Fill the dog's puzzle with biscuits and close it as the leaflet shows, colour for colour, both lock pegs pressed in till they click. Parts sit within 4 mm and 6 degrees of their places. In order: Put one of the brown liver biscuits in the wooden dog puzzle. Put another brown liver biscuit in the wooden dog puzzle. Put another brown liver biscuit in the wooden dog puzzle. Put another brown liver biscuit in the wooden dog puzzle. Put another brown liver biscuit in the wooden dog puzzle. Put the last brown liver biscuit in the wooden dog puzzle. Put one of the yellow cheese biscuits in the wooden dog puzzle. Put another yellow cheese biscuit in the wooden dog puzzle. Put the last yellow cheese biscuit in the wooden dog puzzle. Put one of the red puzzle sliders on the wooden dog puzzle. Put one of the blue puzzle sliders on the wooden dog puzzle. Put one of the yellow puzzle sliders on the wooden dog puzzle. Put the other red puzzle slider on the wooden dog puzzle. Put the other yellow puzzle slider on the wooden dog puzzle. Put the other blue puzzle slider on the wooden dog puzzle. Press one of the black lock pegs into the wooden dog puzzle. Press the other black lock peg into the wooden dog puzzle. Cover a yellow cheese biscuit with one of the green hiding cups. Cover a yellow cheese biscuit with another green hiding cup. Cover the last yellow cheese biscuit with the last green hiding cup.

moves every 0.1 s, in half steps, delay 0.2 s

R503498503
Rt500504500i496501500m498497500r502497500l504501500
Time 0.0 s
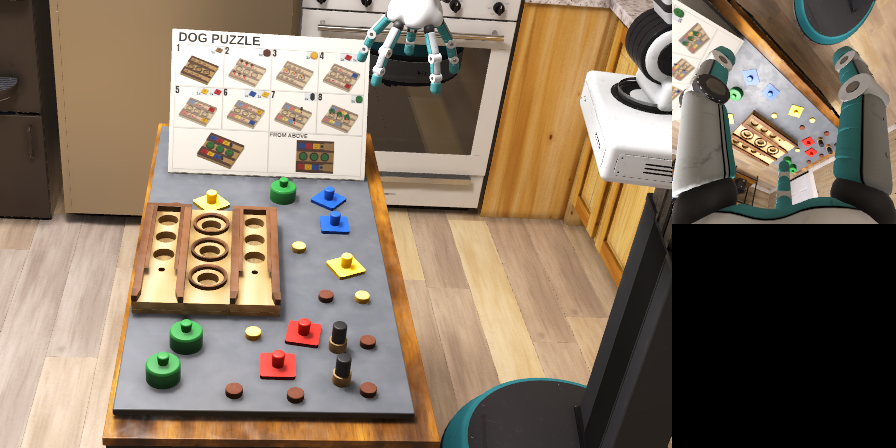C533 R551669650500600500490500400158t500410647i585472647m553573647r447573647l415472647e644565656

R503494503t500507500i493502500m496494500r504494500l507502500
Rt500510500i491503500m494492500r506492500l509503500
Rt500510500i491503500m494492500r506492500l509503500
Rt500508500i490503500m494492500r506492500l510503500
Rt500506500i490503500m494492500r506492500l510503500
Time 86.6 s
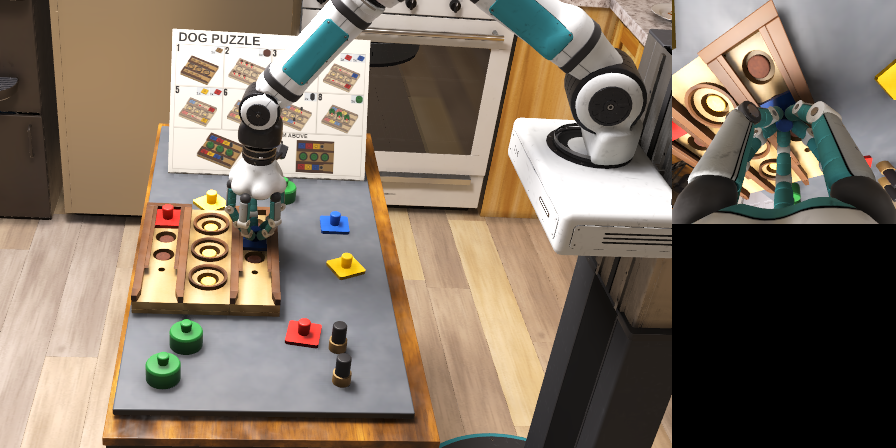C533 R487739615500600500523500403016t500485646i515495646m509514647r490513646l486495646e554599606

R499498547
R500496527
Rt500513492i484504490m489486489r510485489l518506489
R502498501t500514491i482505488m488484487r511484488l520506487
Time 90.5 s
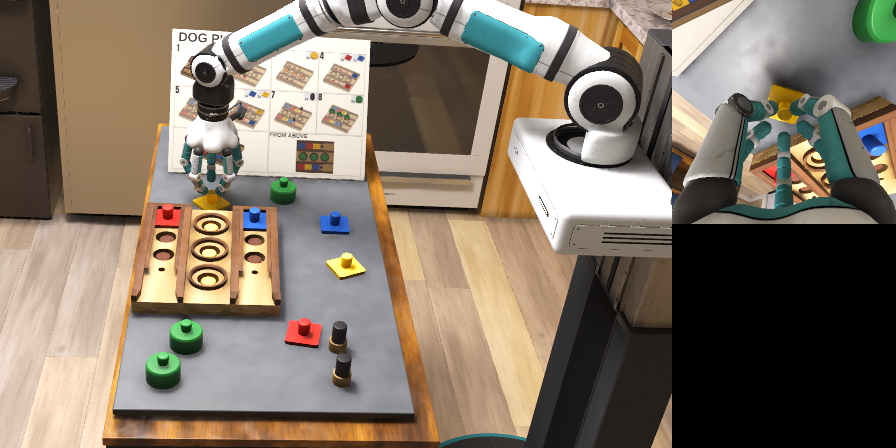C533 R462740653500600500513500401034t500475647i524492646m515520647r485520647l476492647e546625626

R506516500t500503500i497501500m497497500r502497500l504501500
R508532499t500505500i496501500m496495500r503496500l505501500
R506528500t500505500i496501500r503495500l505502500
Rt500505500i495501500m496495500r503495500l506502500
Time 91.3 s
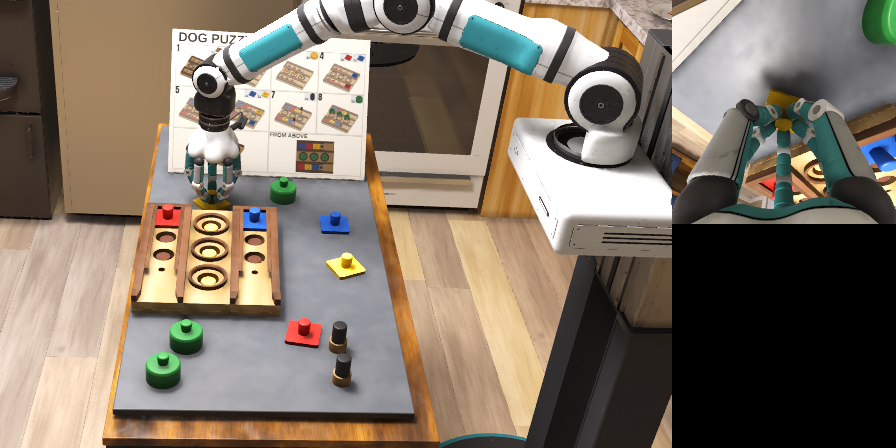C533 R463746653500600500513500401019t500483647i517494647m510514648r489514647l483495648e545628626

R503484497500502500500t500507496i492503495m493490494r507491494l511503494
R502464489t500514492i484505489m488483488r512484489l520506489
R498446469500506500500t500517489i478507485m484479483r515480484l524508484
R495438448500510500500r514480485
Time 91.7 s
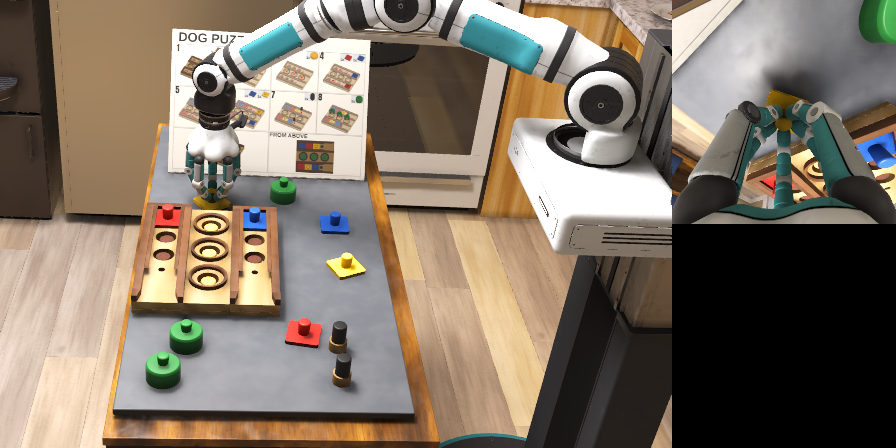C533 R463744653500600500512500401017t500484647i516495647m510513648r490513647l484495647e545627626

R492444424500514500500t500516491l523508485
R490456409500518500500
R489468400500518500500
R489476400500520500500
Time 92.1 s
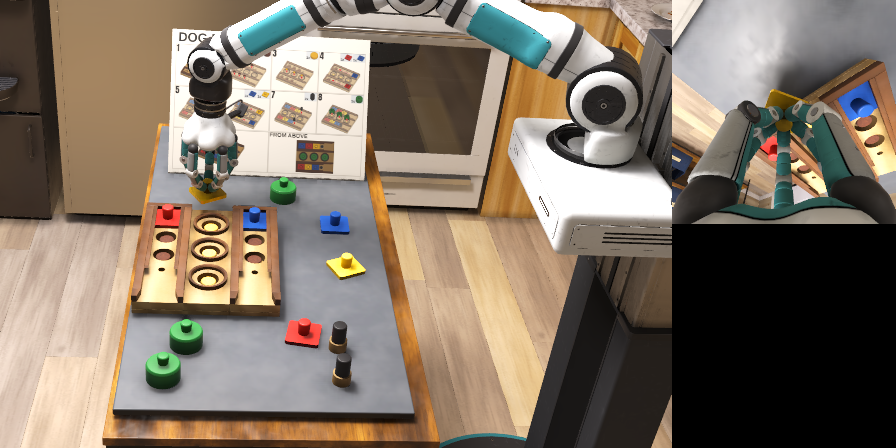C533 R461732640500600500503500400015t500485646i515495646m509513647r490513647l485495647e547618620

R489484397500520500500
R489488397498520499500
R489492397498520499500
R489496397500520500500
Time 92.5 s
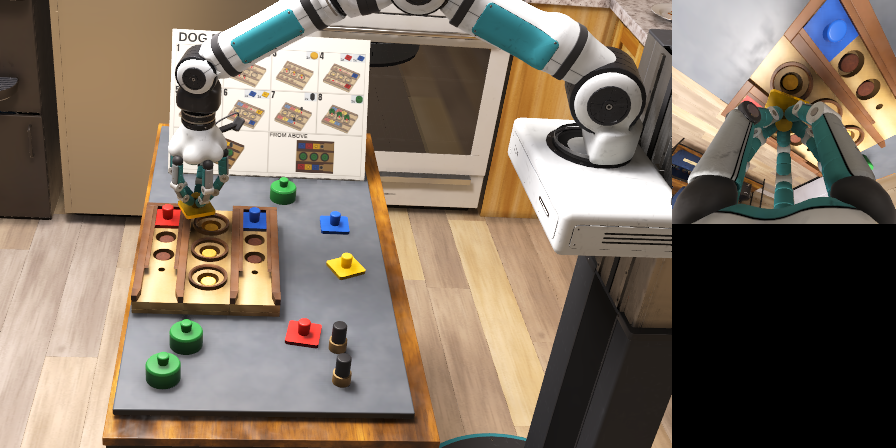C533 R459728620499600501490501401015t500485646i515495646m509513647r490513647l485495647e547613609

R489498397499520502500
R488500399499520502500
R489504400500520500500
R491508399500520500500
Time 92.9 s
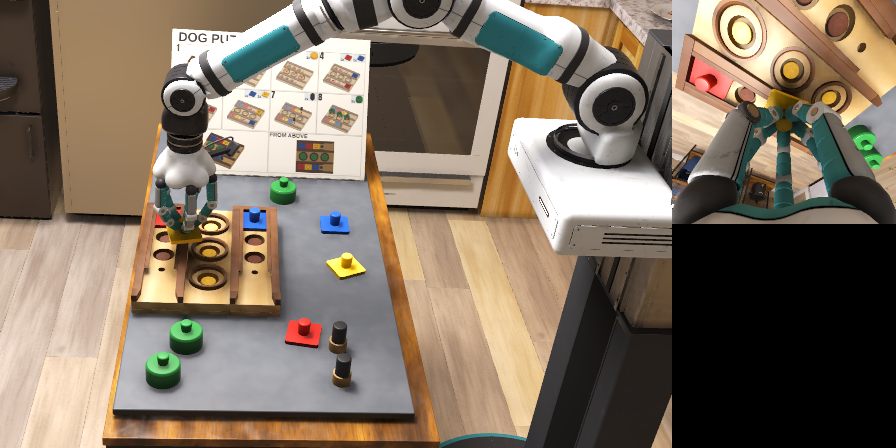C533 R456727595500600501473500404015t500485646i515495646m509513647r490513647l485495647e546614599

R488510399497518500500
R488514402497518500500
R491516410499518502500i479505486r514481485l522509485
R493516420499516502500
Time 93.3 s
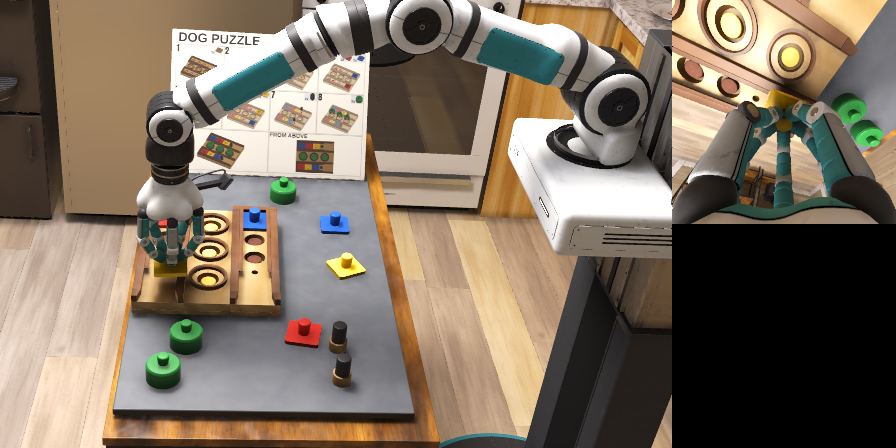C533 R453730572500600500459500409015t500485646i515495646m509513647r490513647l485495647e544620588

R495516442500512500500
R498516466500508500500
R501510487
R501502498
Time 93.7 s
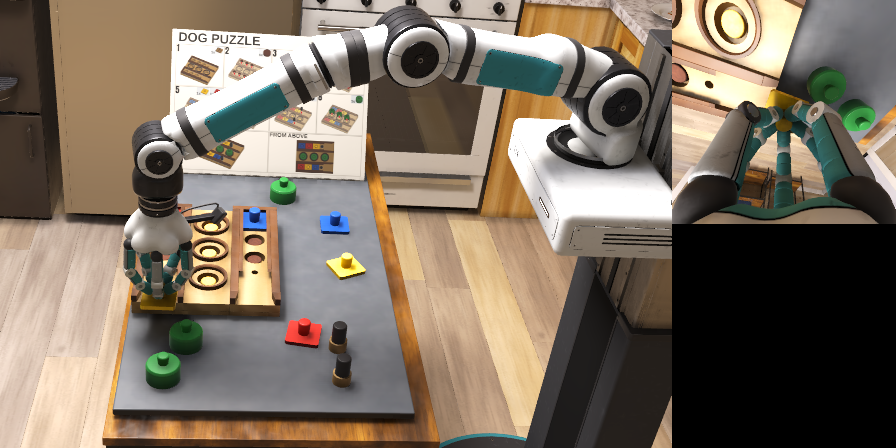C533 R452734556500600501449501414015t500485646i515495646m509513647r490513647l485495647e543630579

hold
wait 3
R502496504
hold
hold
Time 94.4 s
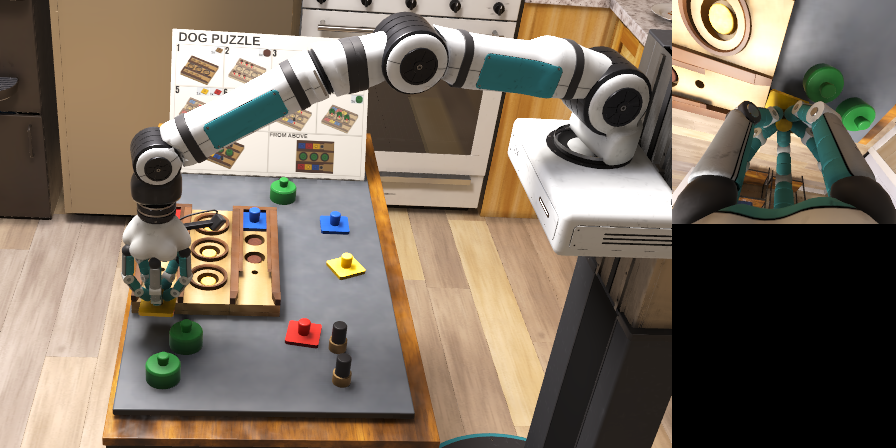C533 R451735555500600501449501414015t500485646i515495646m509513647r490513647l485495647e543632578

hold
R499506504499494502500
R496514507499490502500
R498516514
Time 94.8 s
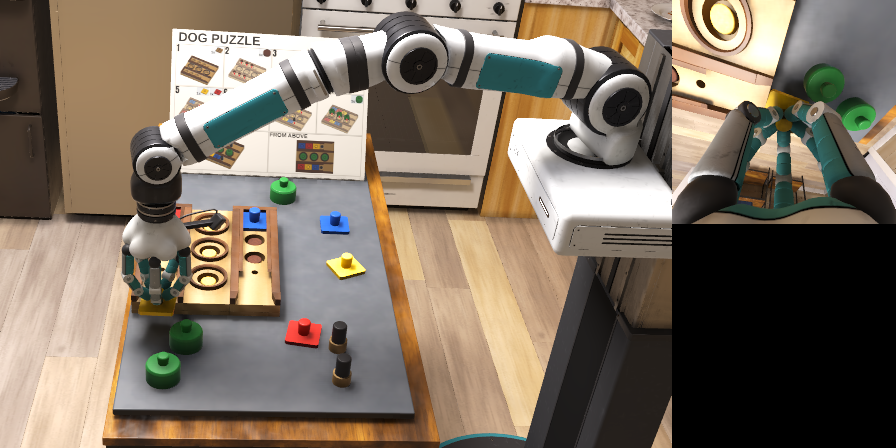C533 R451735555500600500449500414015t500485646i515495646m509513647r490513647l485495647e543632578

R499512523500498500500
R500506540
R499502552
R499500565
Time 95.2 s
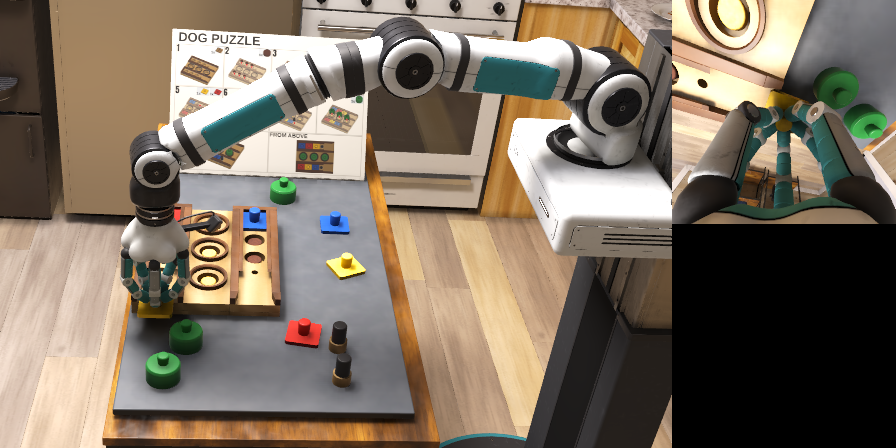C533 R450739559500600500453500412015t500485646i515495646m509513647r490513647l485495647e542635580

R496500574
R495498584
R496498590
R495498594
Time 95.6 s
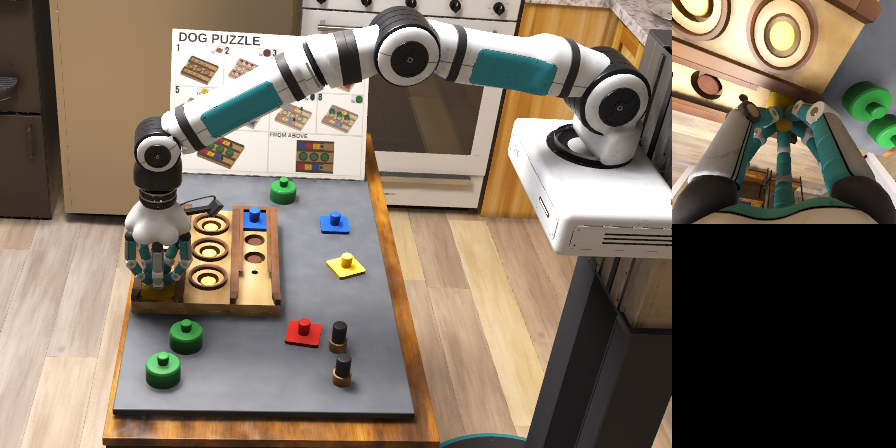C533 R449739573500600500453500412015t500485646i515495646m509513647r491513646l485495647e541633586

R495498594
R495498594
R496498592
R497498580
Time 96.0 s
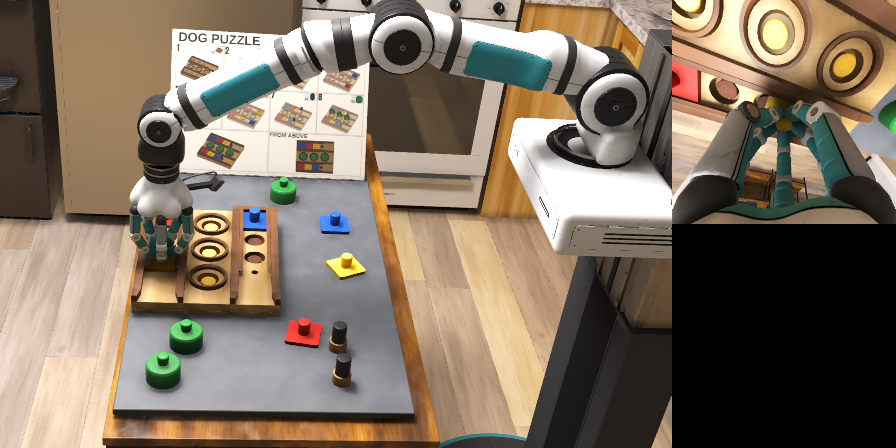C533 R447739593500600500453500412015t500485646i515495646m509512647r491513646l485495647e540632595

R497498564
R500498543
R500498527
Rt500516490i480505487l522510485
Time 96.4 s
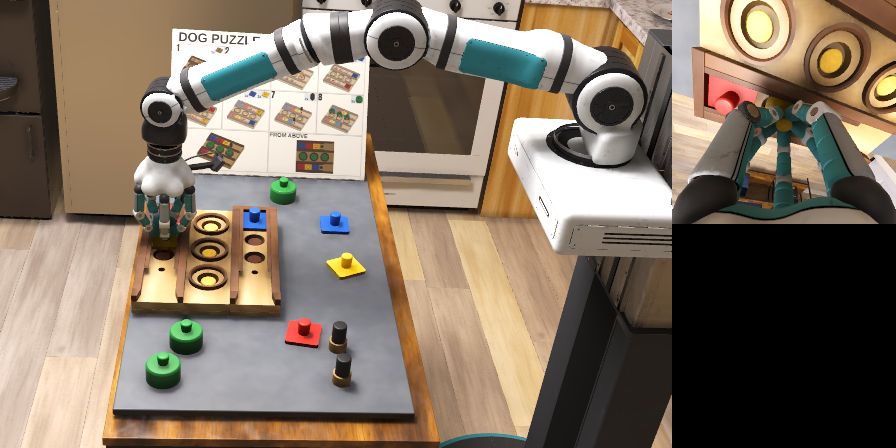C533 R446739609500600500453500412015t500485646i515495646m509512647r491513646l485495647e540634604

hold
R502498501
hold
Rt500512493i484504491m488484489r511485490l517507490
Rt500504498i494501497m496494497r504495497l506502497
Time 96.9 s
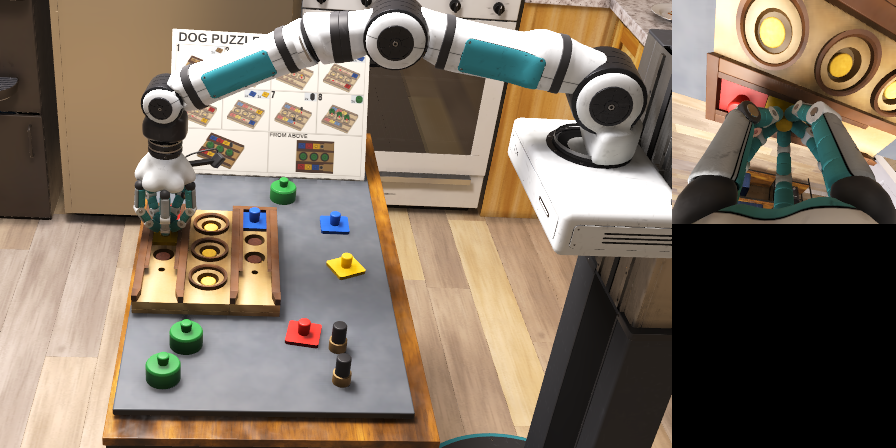C533 R446739611500600500453500412015t500485646i515495646m509513647r491513647l485496647e540635605

Rt500499500i501500500m500501500r499500500l499500500
R502498504
Rm500501499r500501499
R502500501t500500499i500500499r500501499l499500499
Rt500497499i502499499m501502499r498502499l497499499
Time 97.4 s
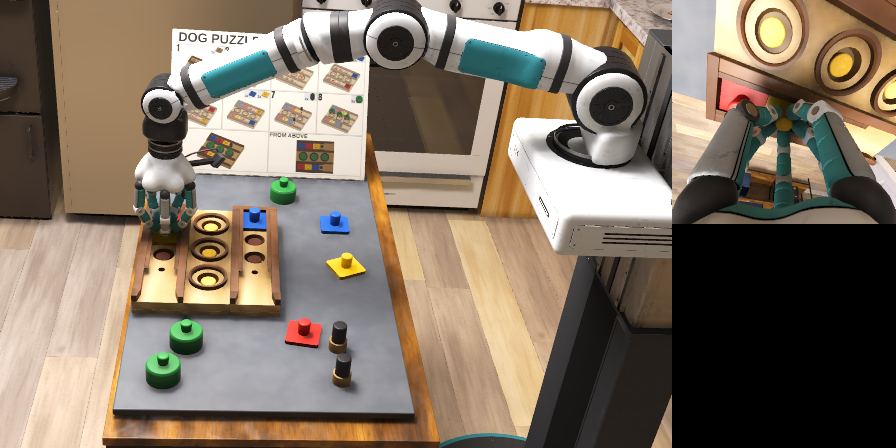C533 R446739611500600500453500412019t500482647i517494647m510514648r490514647l483495647e540635605

Rt500493500i506498500m504506500r496505500l493498500
Rt500492500i509497500m505507499r496505500l493498500
Rt500495501i506498501m503505500
R504494501t500499500i502499500m501502500l498499500
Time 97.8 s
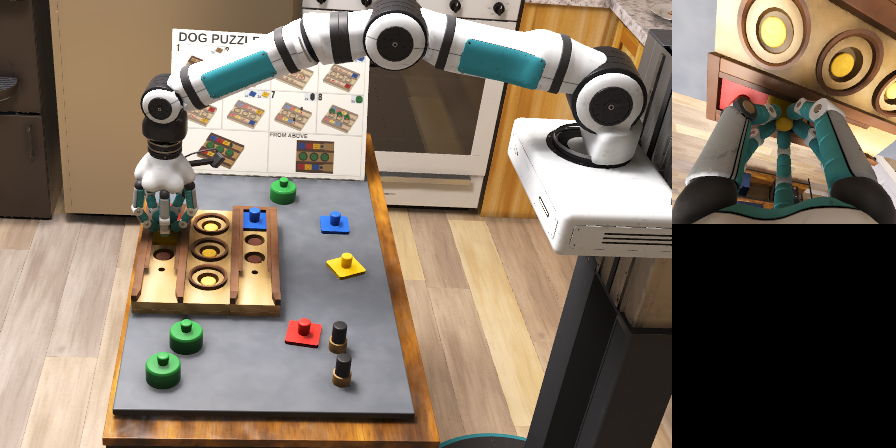C533 R446739611500600500453500412024t500479646i519494646m512516647r488516646l481494646e540635605

R504478501
R507462498i499501500
R522452484500498500500
R542452468
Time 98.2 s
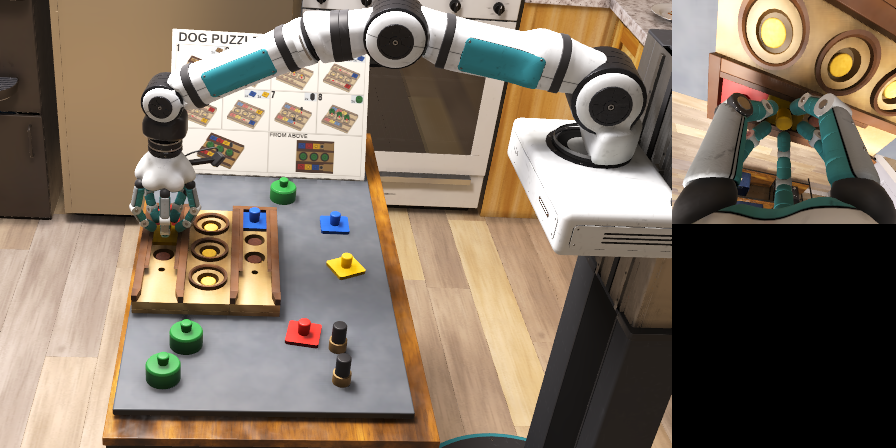C533 R446737611500600500453500412034t500475646i524492646m515521647r486520646l476492646e540633605

R562458451500496500500
R577466437500494500500
R584476432500494500500
R585484431500494497500
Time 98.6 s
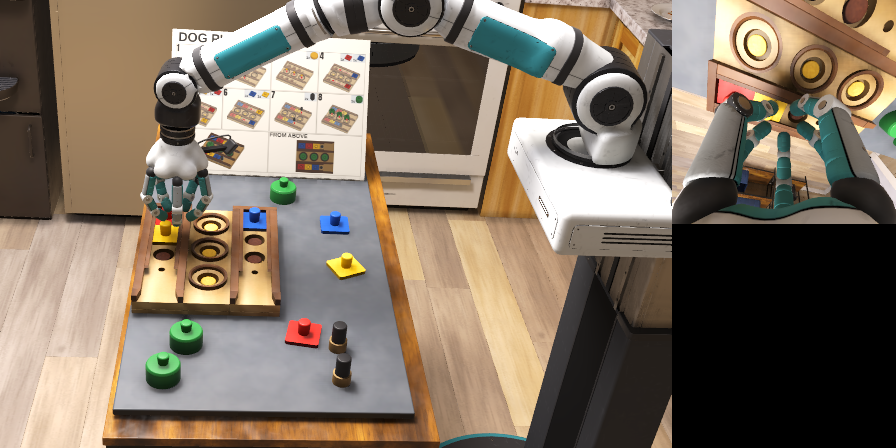C533 R454728605499600500454500411034t500475646i524493646m515521647r485520646l476492646e545617602

R585492431500494497500
R585496431498494499500
R586500432498494499500
R586504432498494499500
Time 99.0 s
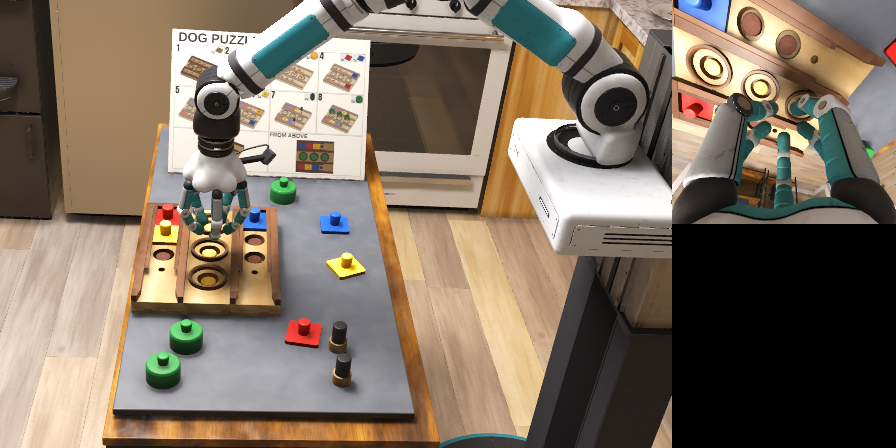C533 R472725589499600501459500409034t500475646i524493646m515521647r485520646l476492646e554600595

R585508434500494500500
R584514432500494500500
R582522434498494499500
R580530437500494497500
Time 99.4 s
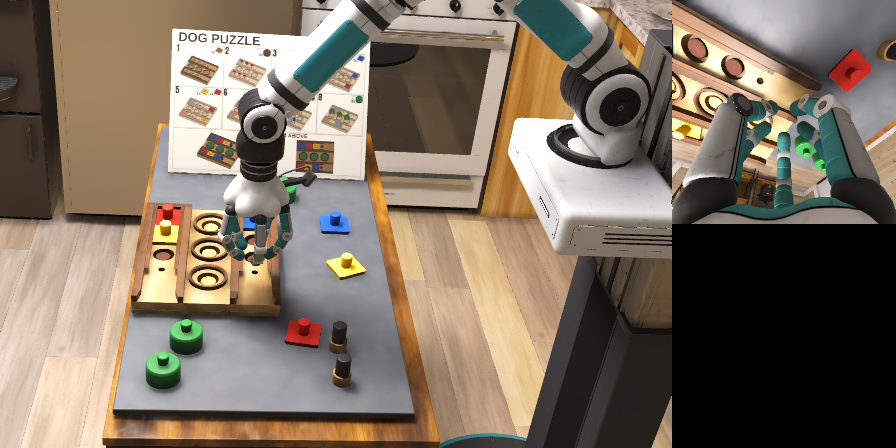C533 R488725576499600500462500407034t500475646i524493646m515521647r485520646l476492646e562591588

R570540445
R558548455498496499500
R539546473
R519538490
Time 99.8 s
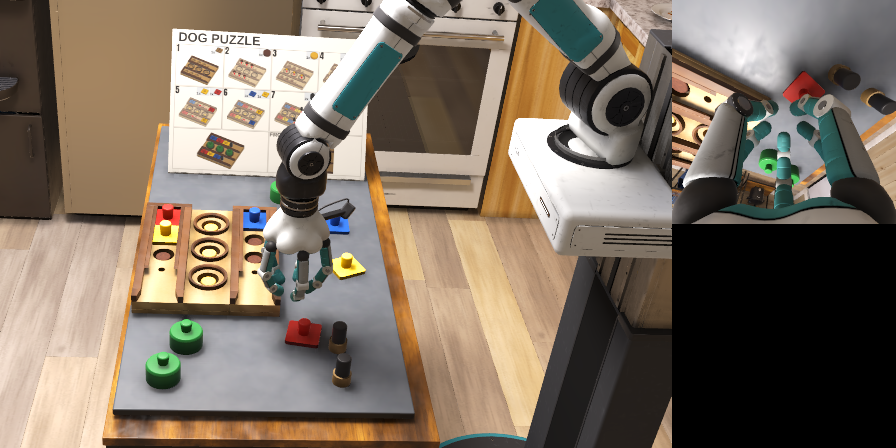C533 R507733560500600501466501406034t500475646i524493646m515521647r485520646l476492646e566589579

R507520498
hold
hold
hold
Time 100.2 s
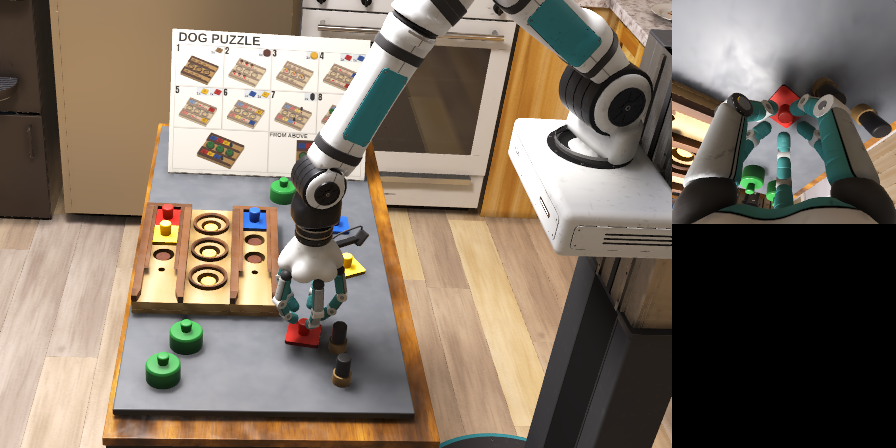C533 R512741556500600500467500405034t500475646i524493646m515521647r485520646l476492646e564592576

R502514501t500501500i499500500m499499500r501499500l501500500
R501528498t500504500i496501500m497496500r502497500l504501500
R501524498t500504500
R500510500t500504500i496501500m497496500r503497500l504502500
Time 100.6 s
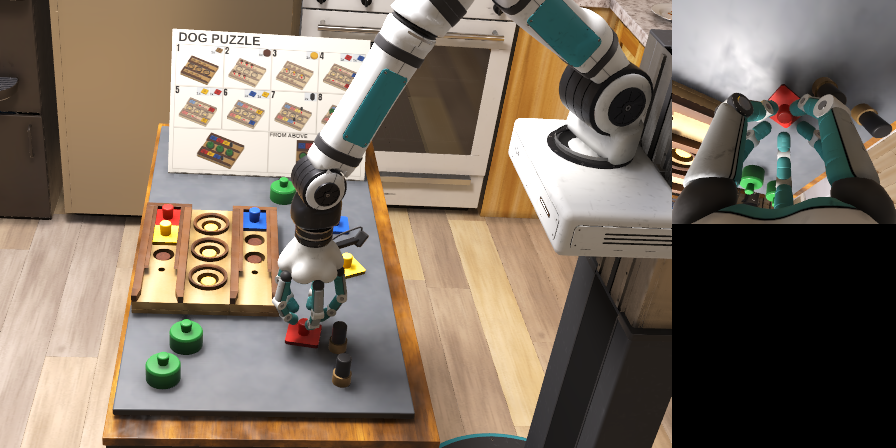C533 R512742556500600500467500405033t500475646i524493646m515520647r486520646l476492646e563593576

Rt500504500i496501500m497496500r503497500l504502500
R503500503t500504500i496501500m497496500r503497500l504502500
Rt500504500i496501500m497495500r502496500l505501500
R500496503t500505500i495501500m497495500r502496500l505501500
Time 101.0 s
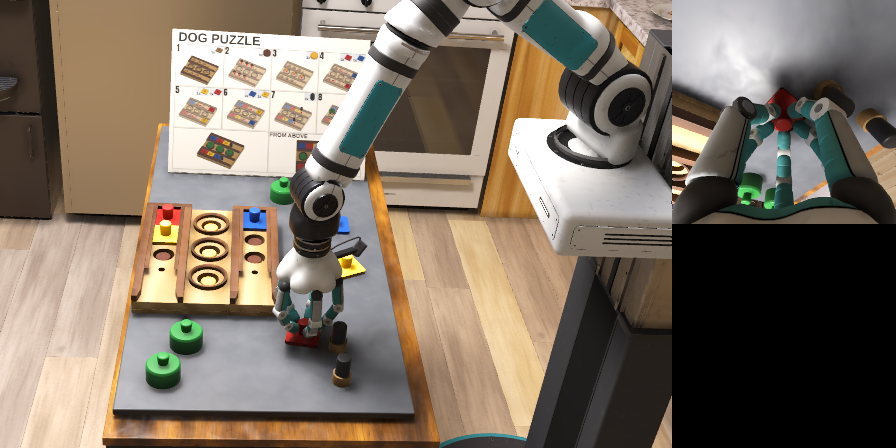C533 R512746556500600500467500405023t500480646i519494646m511516647r488516646l481494647e561595575

R495482503t500499500i495502500m500499499r499500500l501500500
R485466505500496500500t500503498i496502498m496495497r503496498l505502497
R465450506500490500500t500510494i488504492m491488491r508489492l514505491
R445444511500486500500t500516491i481506487m487482486r513483487l521507486
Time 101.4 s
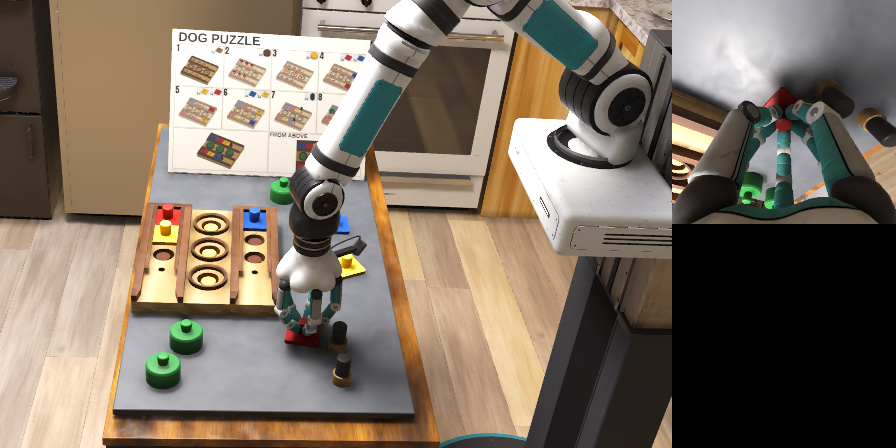C533 R512745556500600500467500405019t500483647i516495648m510514648r489514647l483495648e562595575

R431454511500482500500t500516491i479507486m486480485r514481486l523507485
R427470513500478500500r513482486l522507486
R444492509500484500500
R465508506500492503500
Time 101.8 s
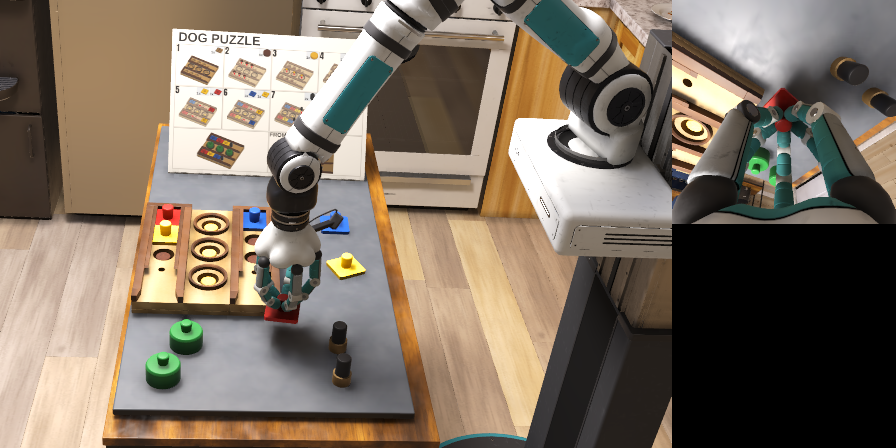C533 R501734557500600500477500403015t500484646i514495646m509512646r491513646l485495646e562593578

R485508505r513483487
hold
R503498503500500500500
hold
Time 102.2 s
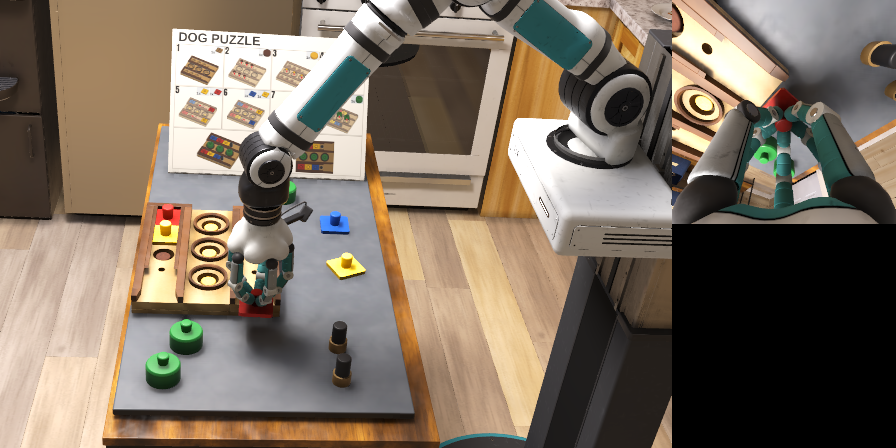C533 R492735558500600500485500401015t500484646i514495646m509512646r491513646l485495646e559597579

hold
R502508501500496500500
R500516503500494500500
R499516510
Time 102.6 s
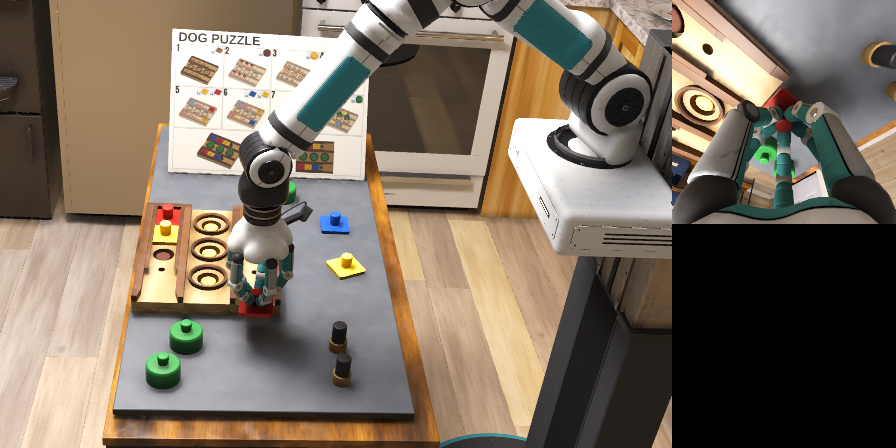C533 R492735559500600500485500401015t500484646i514495646m509512646r491513646l485495646e559597579

R499512523
R500508540
R499504555
R497500567
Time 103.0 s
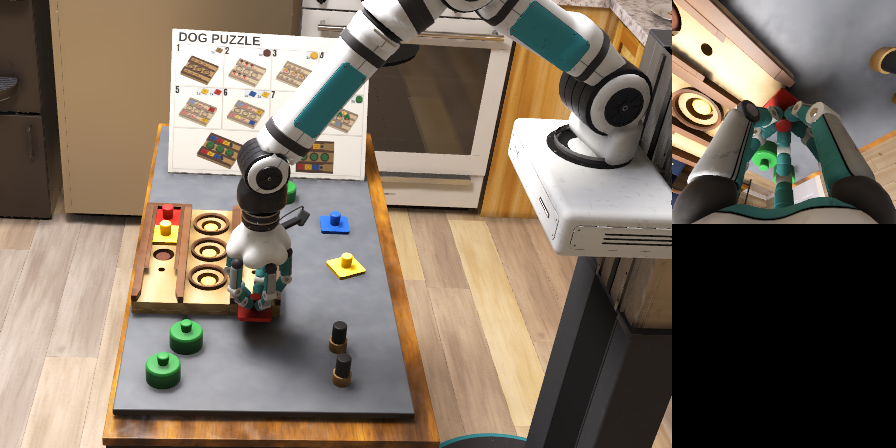C533 R491738560500600501488501401015t500484646i514495646m509512646r491513646l485495646e557599579

R496498574
R497498582
R496498590
R495498594
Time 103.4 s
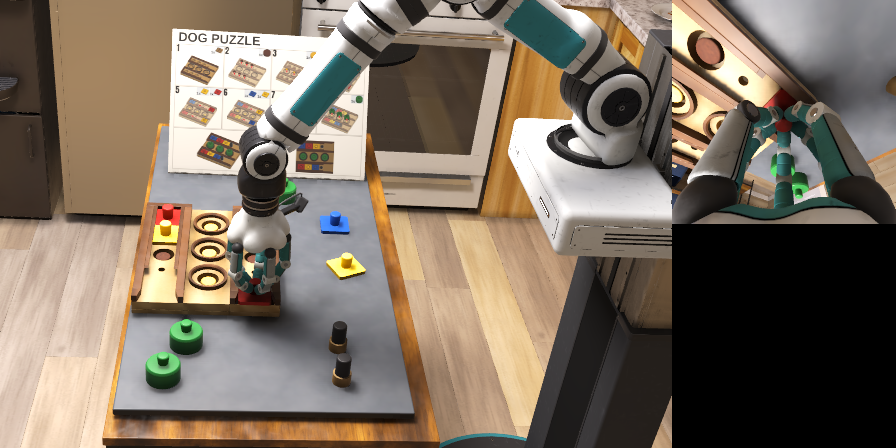C533 R490739574500600500488500401015t500484646i514495646m509512646r491513646l485495646e556599586

R495498594
R495498594i479506486l521508486
R494498591
R495498578
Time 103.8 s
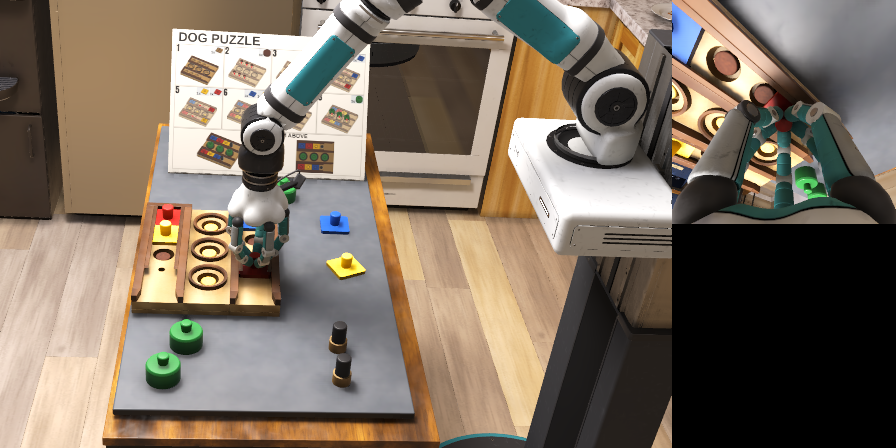C533 R489739594500600500488500401015t500484646i514495646m509512646r491513646l485495646e555598597

R495498563
R497498543
R499498526
R501498511
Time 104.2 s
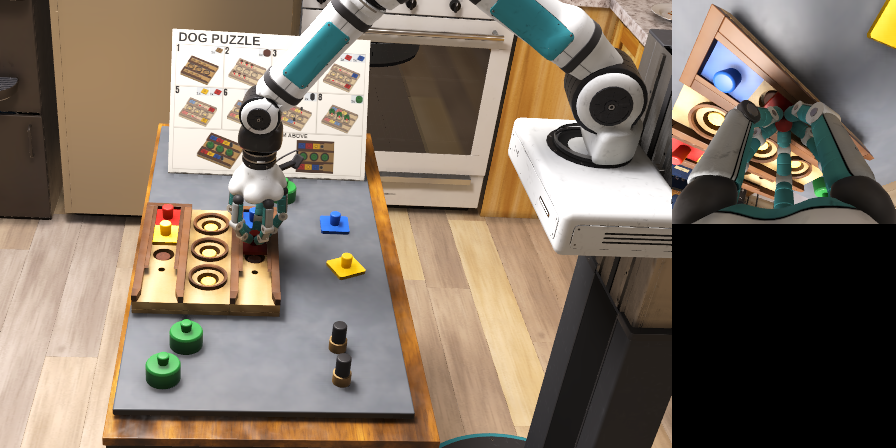C533 R487739610500600500488500401015t500485646i514495646m509512646r491513646l485495646e554599605

hold
hold
R502498501t500511494i484505490m489486490r510486491l516506491
R500498503t500504498i494502497m496495497r503495497l506502497
Rt500499500i501500500m501500500r500501500l499500500
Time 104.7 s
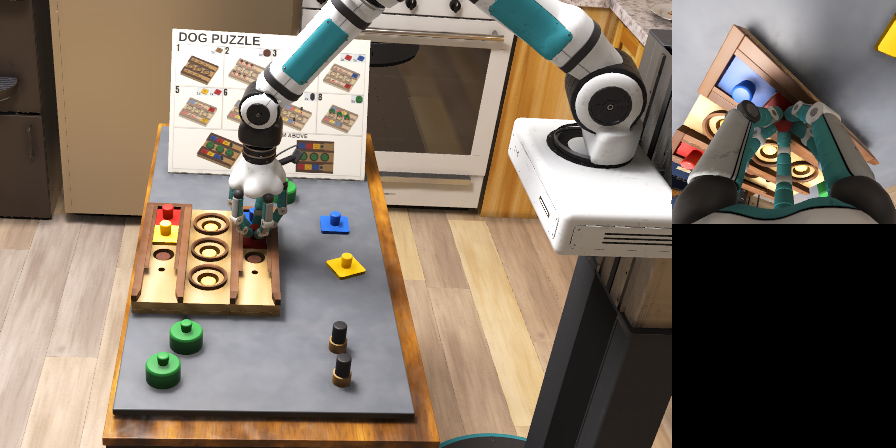C533 R487739614500600500488500401016t500484646i514495646m509513647r491513646l484495646e554600607

hold
Rt500499500m500500499r500500499
Ri500500499m500500499r499500499l499500499
Rt500497499i502499499m501502499r498502499l497499499
Rt500493499i507497499m504507499r495506500l493498500
Rt500493500i508497500m505508500r496505501l494498501
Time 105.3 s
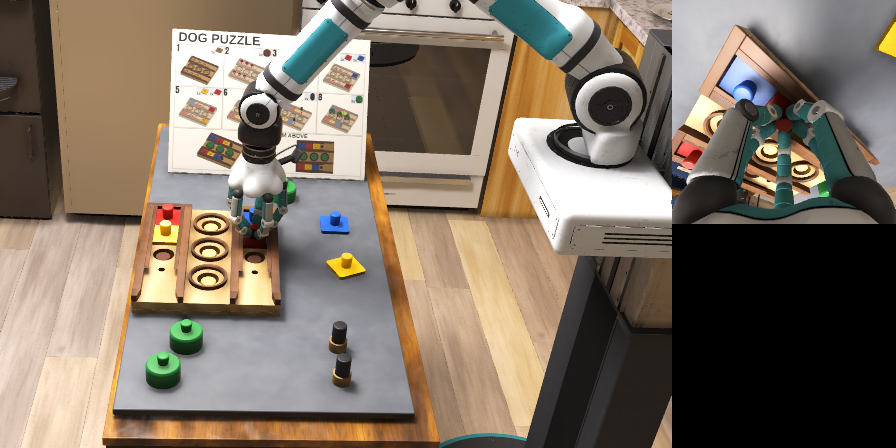C533 R487739614500600500488500401020t500482646i517495646m511514647r490515646l483495646e554600607

R504496501t500496501i505498501m503505501
R504484501m501501501
R504470501
R517464499
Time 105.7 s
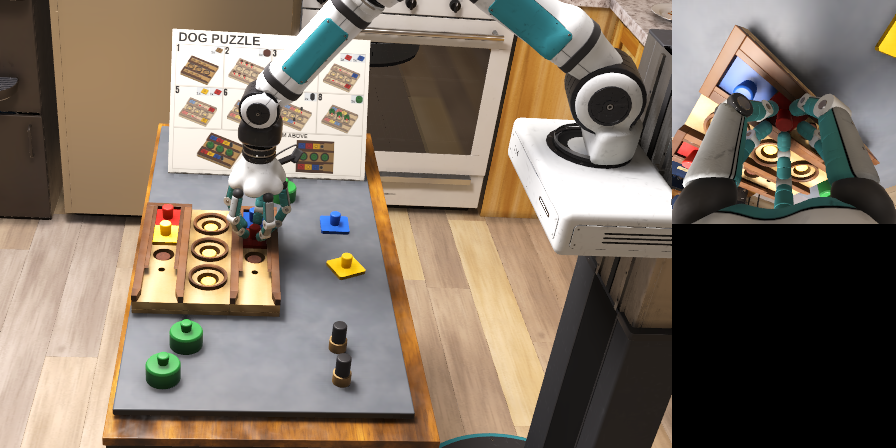C533 R487739614500600500488500401034t500475646i524492646m515521647r486520646l477493646e554600607

R534466495
R557476489
R578488486
R593500486
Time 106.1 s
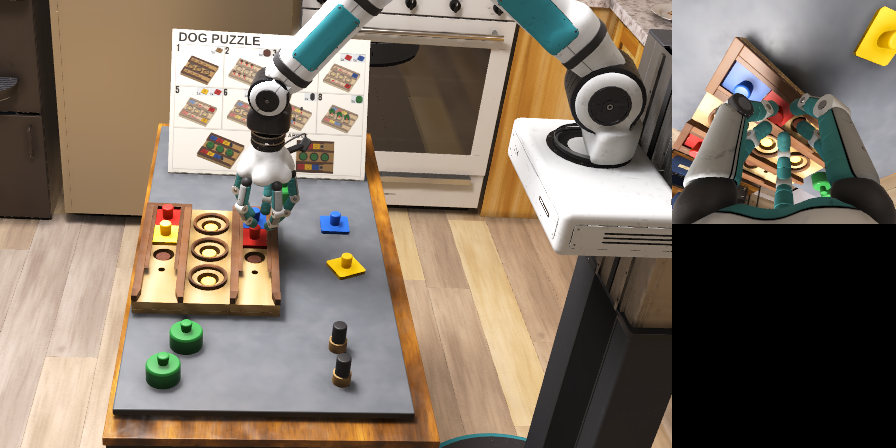C533 R490732614500600500488500401033t500475647i524492647m515520647r486520646l477493647e559594607

R595508485
R595516485
R594522484
R584526486
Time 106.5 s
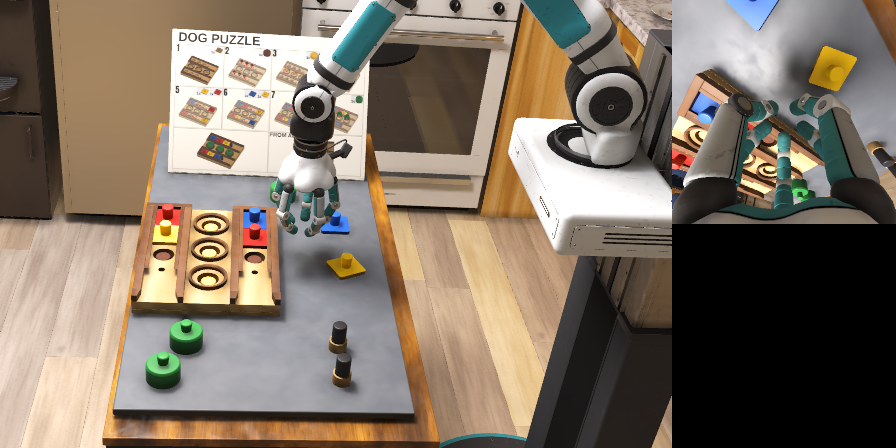C533 R511732610499600501488500401033t500475647i524492647m515520647r486520646l477493647e567585605

R570526487
R549524493
R530522497
R513514501
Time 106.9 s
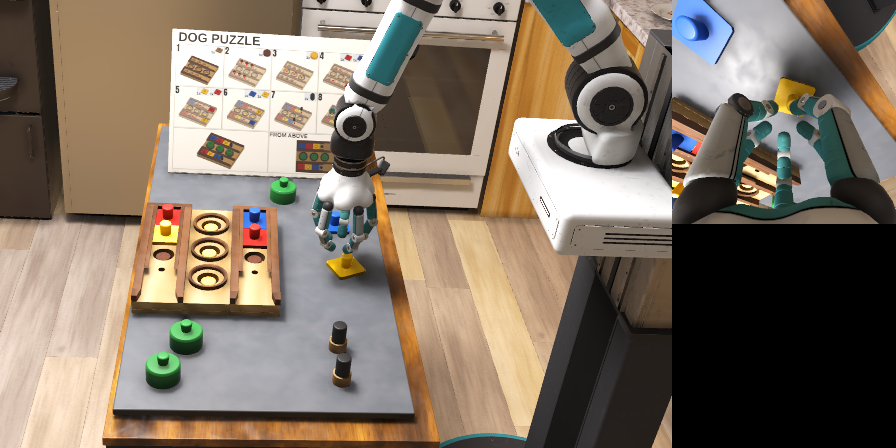C533 R528738607500600501488501401033t500475647i524492647m515520647r486520646l477493647e570582604

R504504501
hold
hold
R504514501t500503500i497501500m498497500r502497500l503501500
R506530500t500505500i495502500m497495500r503496500l505501500
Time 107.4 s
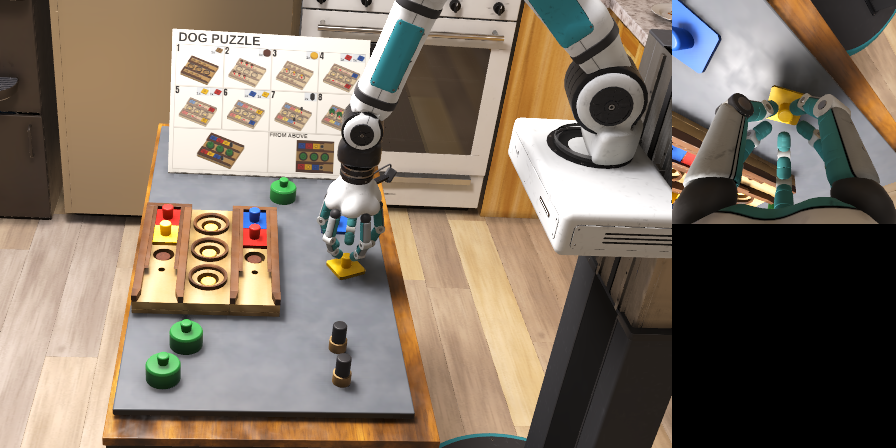C533 R530741607500600500488500401033t500475647i524492647m515520647r486520646l477493647e568583604

R503524500500498500500t500505500m497495500
R503510500t500505500i495502500m496495500r503496500l505501500
Rt500505500i495502500m496495500r503496500l505502500
Rt500505500i495502500m496495500r503496500l505502500
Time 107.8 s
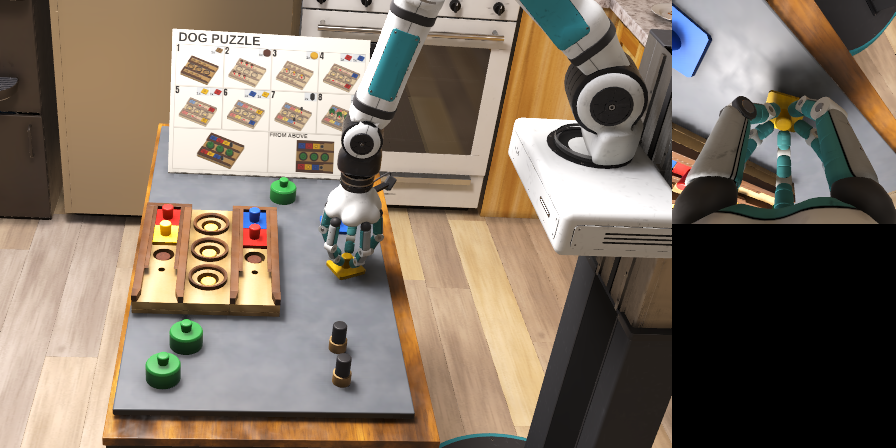C533 R531745606500600500488500401027t500479647i521493647m513517647r487517647l480493647e565587604

R502500501t500501500i495502500m499499499r500499500l501500500
R500498500t500502499i498500499m498497498r501498499l502501499
R492488491500502500500t500508496i491503495m493490494r506491495l511504494
R480476477499504502500t500514492i483505489m488483488r512484489l519507488
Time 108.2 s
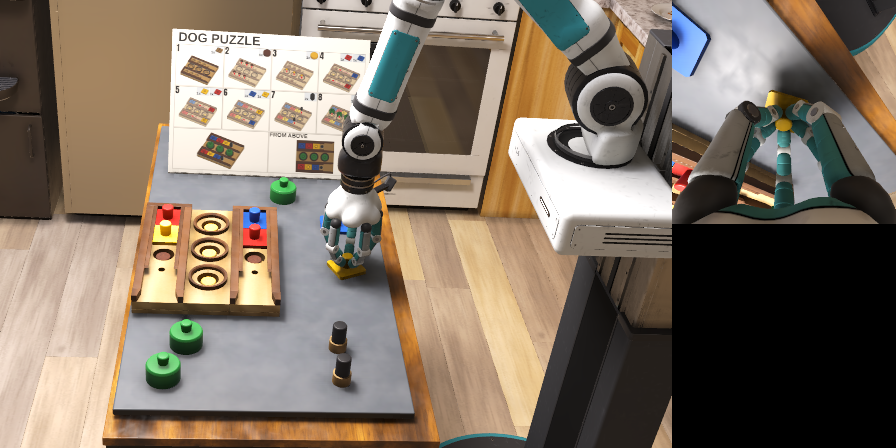C533 R531746606500600501489501401019t500483648i516495648m510514648r489515647l483494648e565587604

R466464457499510502500t500517490i478507485m484479484r515480485l524508484
R454458441500514500500r514481485
R443460429500518500500
R437464423500522500500m485481485
